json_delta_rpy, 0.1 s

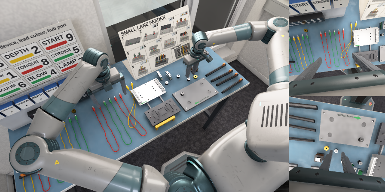R 557 -240 930, -1 0 -100, 0 100 0, 36. L 552 269 1085, 0 0 -100, 0 -100 0, 128. Base. Camera 96 315 1775, 47 -23 -85, -50 -87 -4

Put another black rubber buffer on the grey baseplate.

{"right": {"position": {"x": -0.3, "y": -0.2, "z": -1.1}}}
